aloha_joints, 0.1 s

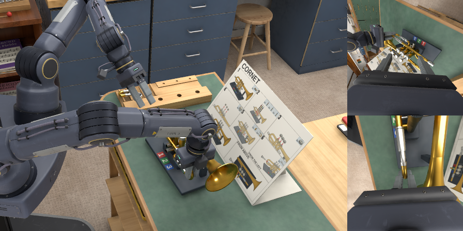R joints -7 62 16 59 -31 70 88, 601 -53 95, -4 7 -100, 85 52 0, 12. L joints 62 49 98 130 -89 51 -59, 436 112 229, 57 -41 -71, -47 55 -69, 71. Torso joints 575. Base. Camera 541 -982 1130, -1 76 -65, 99 7 7
[1.076, 0.852, 1.715, 2.275, -1.547, 0.897, -1.032, 0.65, -0.121, 1.088, 0.282, 1.028, -0.537, 1.219, 1.535, 0.10, 0.575, 0.000, 0.000, 0.000]

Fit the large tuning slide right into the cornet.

[1.076, 0.853, 1.715, 2.275, -1.547, 0.897, -1.032, 0.65, -0.133, 1.086, 0.280, 1.042, -0.535, 1.212, 1.552, 0.00, 0.575, 0.000, 0.000, 0.000]
